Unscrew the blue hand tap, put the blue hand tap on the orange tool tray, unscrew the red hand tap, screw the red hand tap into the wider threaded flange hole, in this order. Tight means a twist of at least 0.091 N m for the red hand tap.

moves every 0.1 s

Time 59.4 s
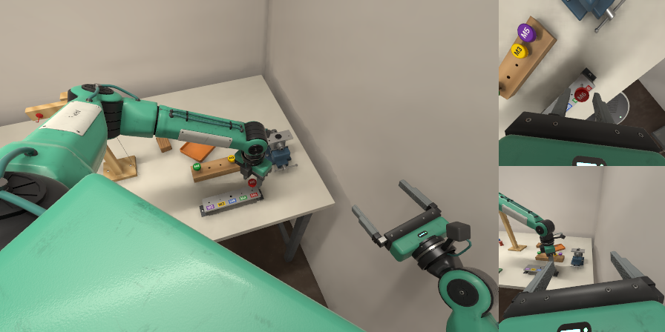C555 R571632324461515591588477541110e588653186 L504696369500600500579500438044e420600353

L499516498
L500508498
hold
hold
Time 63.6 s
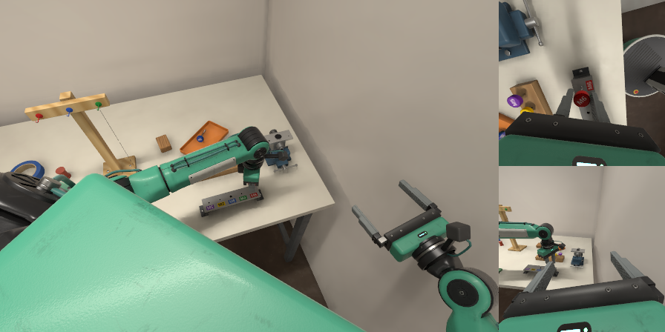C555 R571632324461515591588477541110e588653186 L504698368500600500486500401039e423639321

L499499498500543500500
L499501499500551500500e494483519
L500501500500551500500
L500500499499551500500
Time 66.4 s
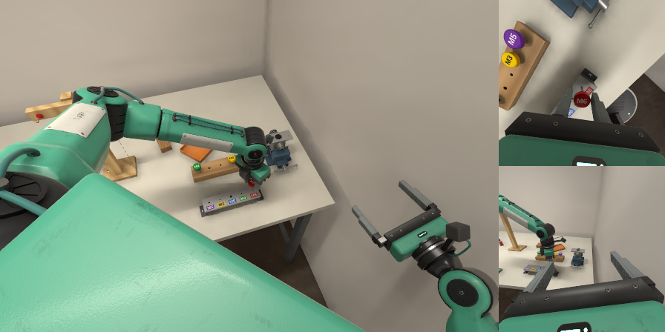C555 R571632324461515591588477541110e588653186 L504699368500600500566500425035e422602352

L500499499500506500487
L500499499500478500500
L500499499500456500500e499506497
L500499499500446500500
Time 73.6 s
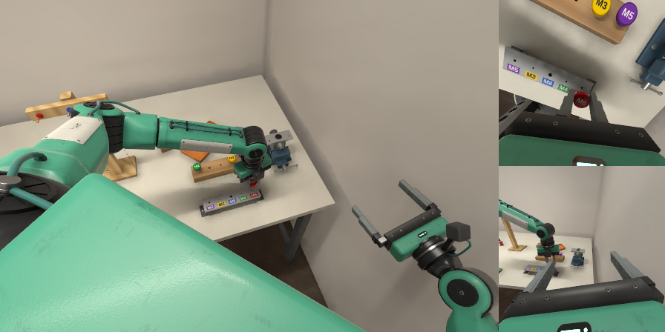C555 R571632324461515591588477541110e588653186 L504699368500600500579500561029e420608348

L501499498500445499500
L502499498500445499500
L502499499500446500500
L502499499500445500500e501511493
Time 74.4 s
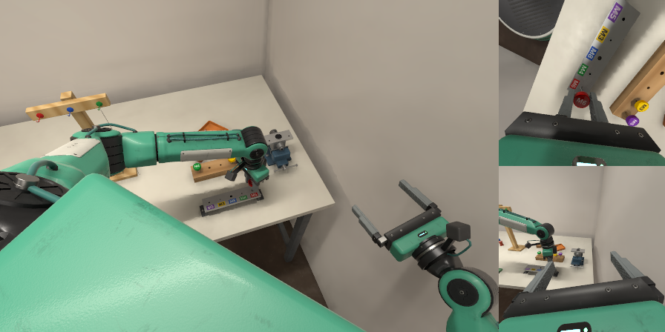C555 R572632324461515591588477541110e588653186 L504699368500600500432500573029e418618341

L502500501500445500500e503512491
L502500501501446499500
L501500501501445499500
L501500501501445500500
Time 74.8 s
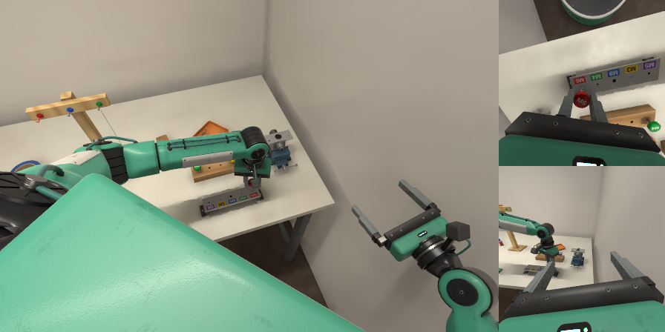C555 R572632324461515591588477541110e588653186 L504699368500600500400500498029e419624336

L500500501500445500500
L500500501501445499500e504514487
L500500501501445500500
L499499501501446500500
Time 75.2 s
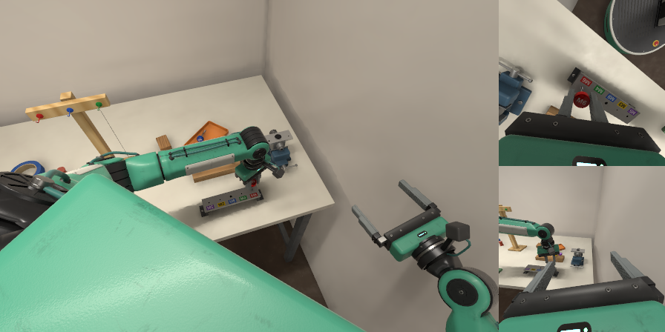C555 R571632324461515591588477541110e588653186 L504699368500600500434500425029e420631330

L499499500501445500500
L499498500500445500500e508516483
L499498499500446500500
L499497499501449500500
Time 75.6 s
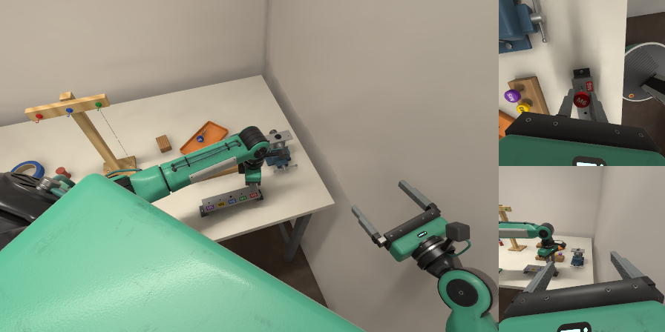C555 R571632324461515591588477541110e587653186 L504699368500600500500500400029e424638322

L498497498500468500500e510514484
L498498498500489500500
hold
hold
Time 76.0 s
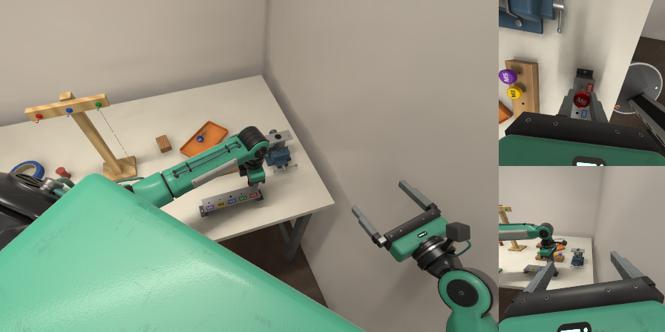C555 R571632324461515591588477541110e587653185 L504698368500600500529500404029e426642317

L499498498500524500510
L499498498500547500500
L499499499500554500500e490482522
L499501500500555500500
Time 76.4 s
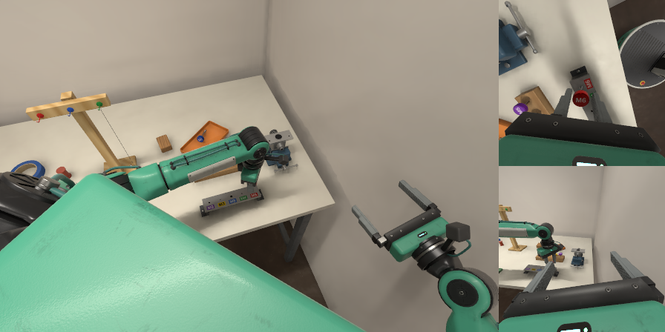C555 R571632324461515591588477541110e588653186 L504698368500600500464500407039e423637323

L500500501500555500500
L501500500500554500500
L500499499500554500500e496482518
L500499498500554500500
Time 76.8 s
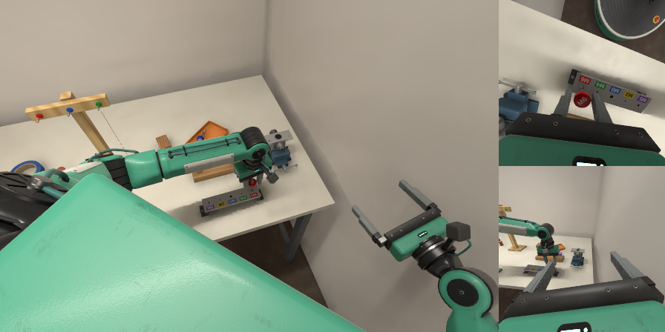C555 R571632324461515591588477541110e588654186 L504699368500600500407500463039e420630331

L499498499500554500500
L500499499500555500500
L500498500500555500500
L500499500499555500500e501484515
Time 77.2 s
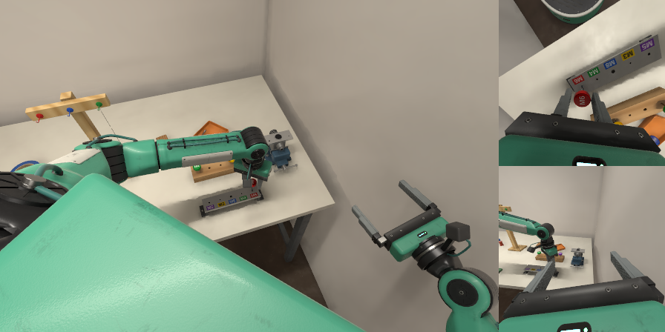C555 R571632324461515591588477541110e588653186 L504699368500600500406500535039e419623336

L500499499500555501500
L500498499500555500500
L500498499500554500500
L500499500500554500500
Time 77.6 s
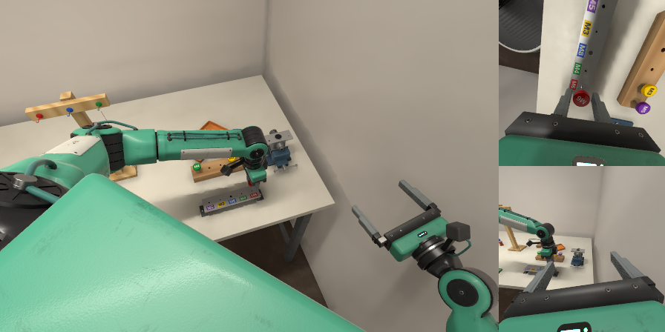C555 R571632324461515591588477541110e588653186 L504699368500600500473500596039e418617342

L500499499500555500500
L500499499500555500500e503486511
L501498499500555500500
L500498499500554501500
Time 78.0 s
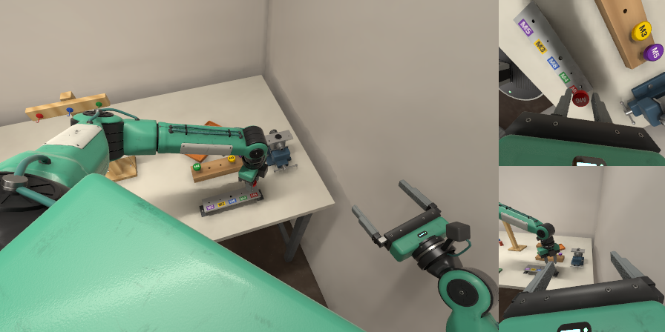C555 R571632324461515591588477541110e588653186 L504699368500600500544500590039e419611346

L500499499500554500500
L500499499500555500500
L499499499500554500500
L500499499500555500500e505488509
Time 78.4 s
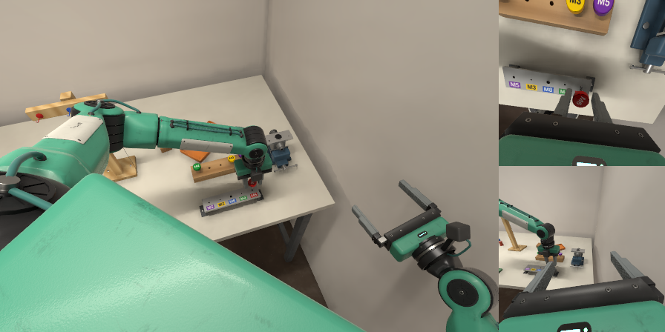C555 R571632324461515591588477541110e588653186 L504699368500600499598500518039e420607349

L500499499500555500500
L501498500500554500500
L500498499500555500500
L500499499500551500496
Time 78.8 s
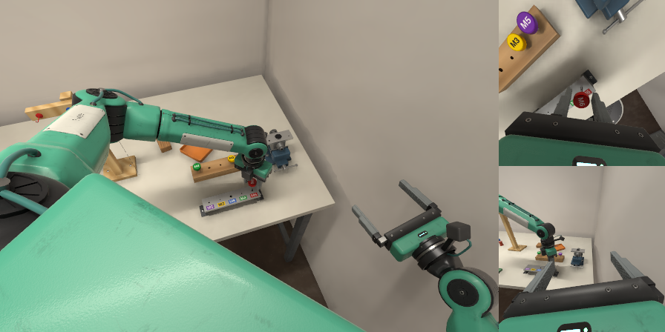C555 R571632324461515591588477541110e588653186 L504699368500600500585500448039e422602352

L500499499500531500500
L501499499500506500488
L500499498500478500500
L499499499500456500500e498506496
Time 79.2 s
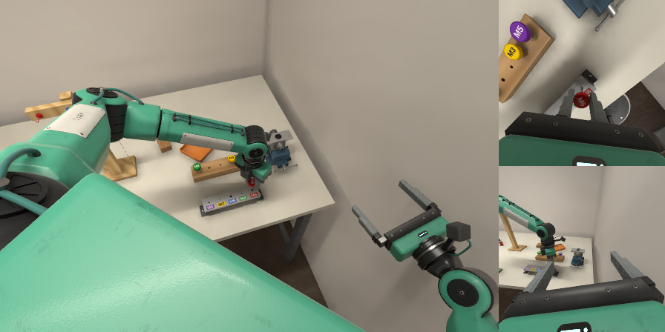C555 R571632324461515591588477541110e588653186 L504699369500600500584500445029e422602352

L499499498500447500500
L500499498501445500500
L501499498500445500500
L501499498500445499500
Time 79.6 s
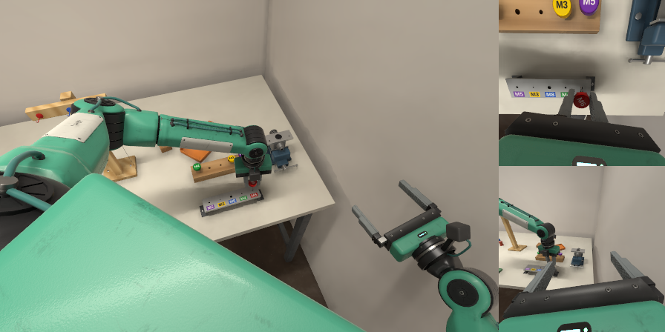C555 R571632324461515591588477541110e588653186 L504699369500600500597500525029e420606349

L502499498500445499500
L502499498500445500500e500510494
L502500498500445499500
L503500498500444499500
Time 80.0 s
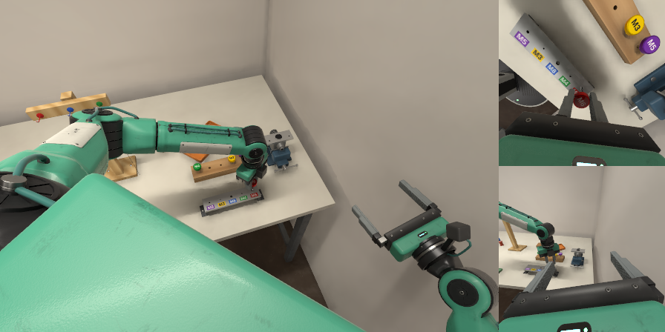C555 R572632324461515591588477541110e588653186 L504699369500600500547500588029e419611347

L503500499500446500500
L503500499501445500500
L504500500501445499500
L504500500501445499500e501511492
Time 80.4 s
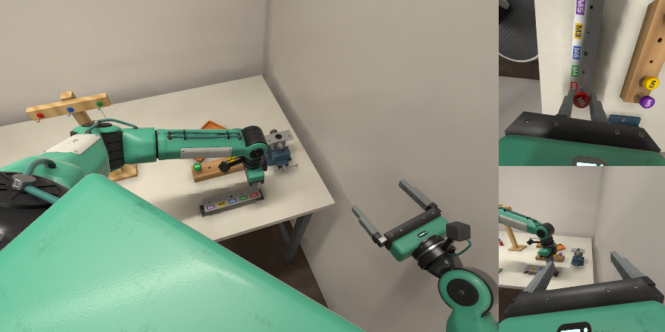C555 R572632324461515591588477541110e588653186 L504699368499600500466500594029e419616343

L503500501501446499500
L503500501501446499500
L503500501501445499500
L502500502500445499500
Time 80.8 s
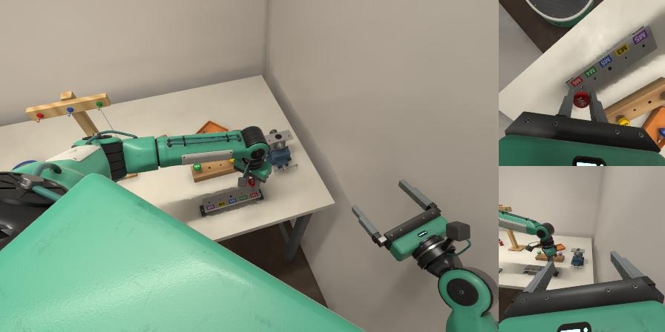C555 R572632324461515591588477541110e588654186 L504698368500600500408500538029e419622338

L502500502500445499500
L501500502501445500500
L501500502501445500500e504514488
L501500502501446500500
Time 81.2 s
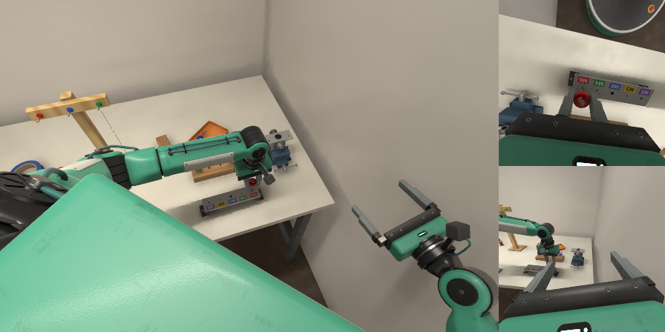C555 R571632324461515591588477541110e588654186 L504698368500600499410500457029e420628333

L500500502501445500500
L500499501501445500500
L499499501501445500500e507516484
L499498500501445500500
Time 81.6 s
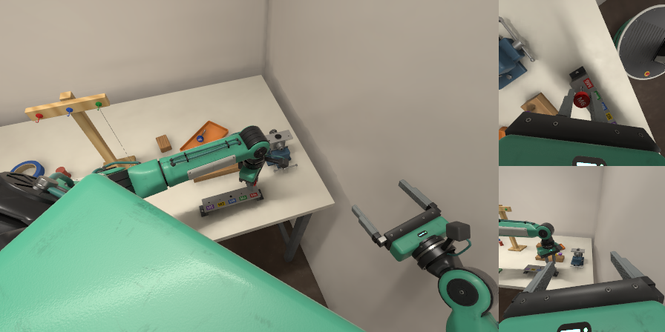C555 R571632324461515591588477541110e588653186 L504698368500600499460499408029e422635325

L499498500501445500500
L499498499500449500500
L499498499500468500500
L499498498500489500500e505506493
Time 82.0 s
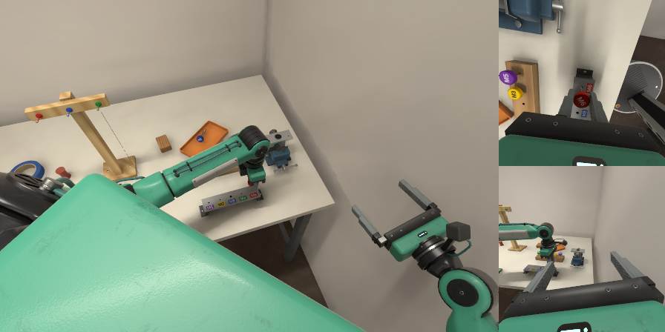C555 R571632324461515591588477541110e587653186 L504698369500600500528500404029e426642318

hold
hold
L499498498500524500510
L499499499500547500500
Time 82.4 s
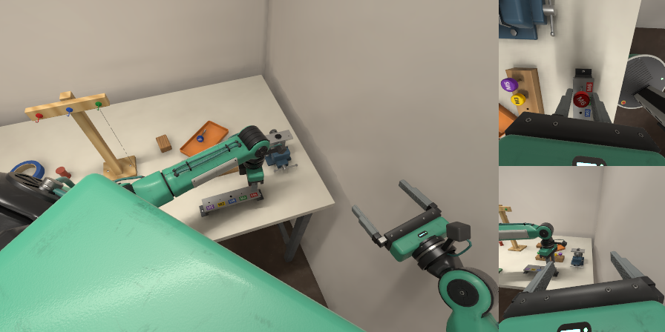C555 R571632324461515591588477541110e588653186 L504698368500600500506500400039e426642318

L499499499500555500500e489481522
L499500499500554500500
L500500500500555500500
L500500500500554500500
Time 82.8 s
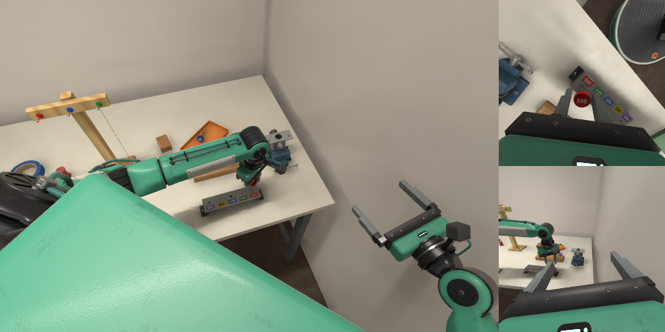C555 R572632324461515591588477541110e588653186 L504698368500600500430500429039e422634326

L500499499499555500500e495482518
L500499499499554500500
L500499500500555500500
L500499499500555500500
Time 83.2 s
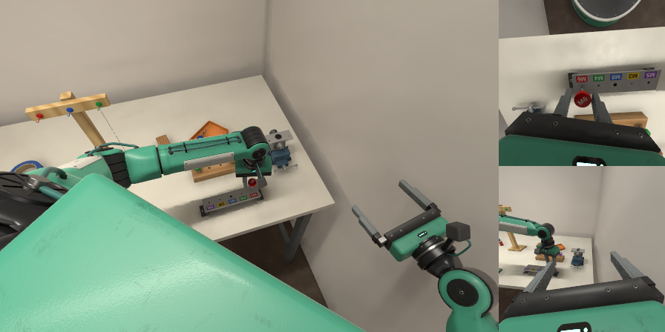C555 R571632324461515591588477541110e588653186 L504699369500600500400500503039e420627333

L500498499500555500500
L500498499500555500500e499483515
L500499499499554500500
L500499500499554500500
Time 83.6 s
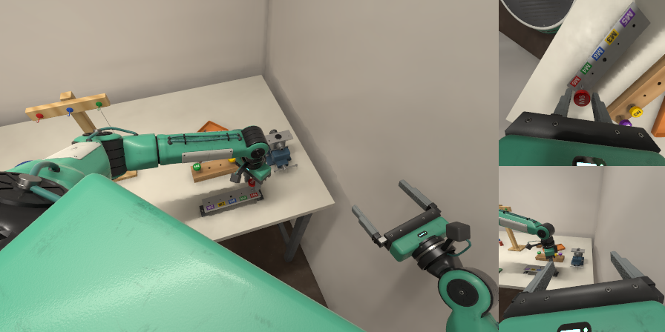C555 R571632324461515591588477541110e588653186 L504699368500600500435500576039e419620339

L500499499500554500500
L500498499500555500500
L499498499500554500500
L500499499500554500500e503486511
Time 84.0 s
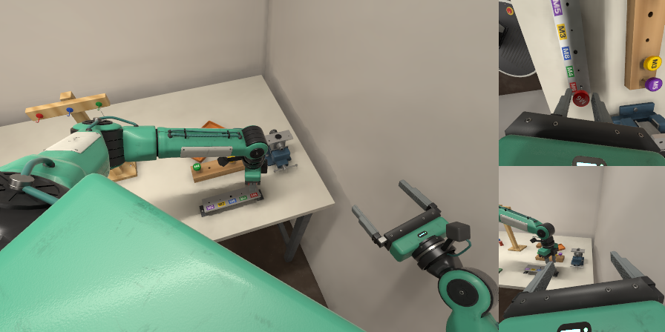C555 R571632324461515591588477541110e588653186 L504699368500600500513500599039e419615343

L500499499500555500500
L500499500500555500500
L500499500500555500500
L500498499500554500500
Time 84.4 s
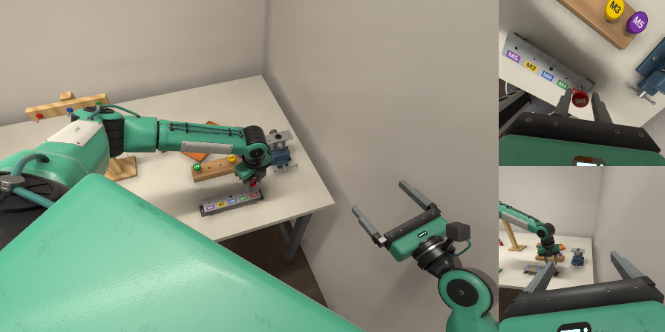C555 R571632324461515591588477541110e588653186 L504699368500600499576500565039e420610347

L500498499501555500500
L500499499500555500500
L500499499500555500500e506488509
L501499499500554500500
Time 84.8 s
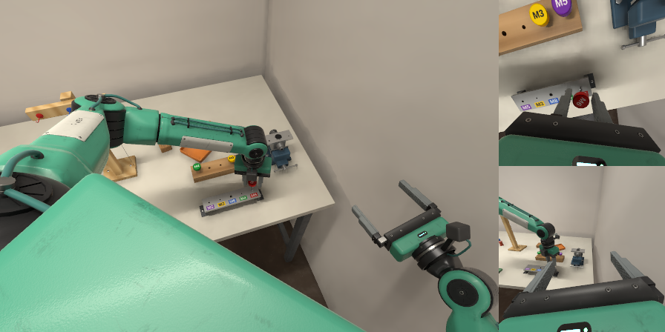C555 R571632324461515591588477541110e588653186 L504699369500600500599500488039e421605350

L501499499500555500500
L500499499500551500496
L500498499500530500500
L500498498500506500488
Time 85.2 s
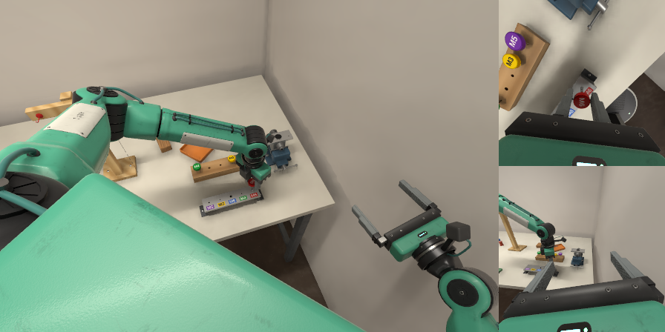C555 R571632324461515591588477541110e588653186 L504699368500600500570500428029e422602352

L500499499500478500500
L500499499500456500500
L500499499500446500500
L500499498500445499500e499508495
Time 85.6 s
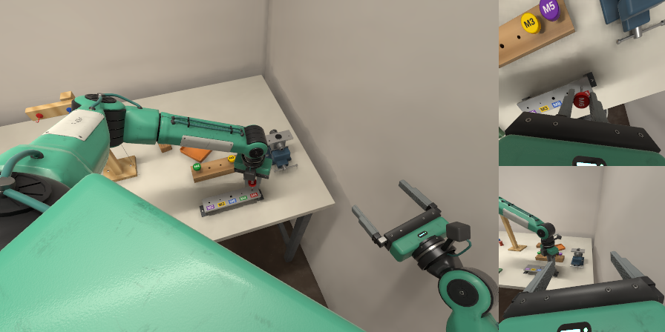C555 R571632324461515591588477541110e588653186 L504699369500600500599500485029e421605350

L501499498501445500500
L501499498500446500500
L502499498500445499500
L502499498500445499500
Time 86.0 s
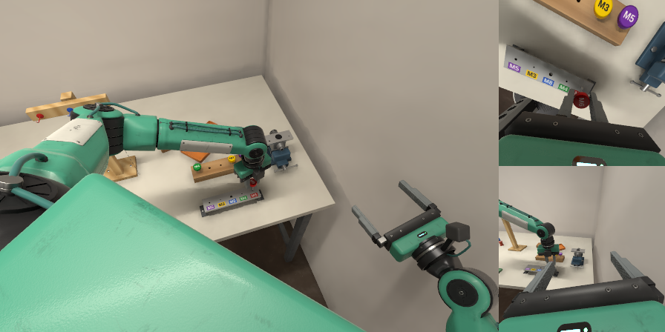C555 R572632324461515591588477541110e588653186 L504699369500600500578501562029e420609348

L503499498500445499500
L503499498500444499500
L504499499501445499500
L504499499501446500500
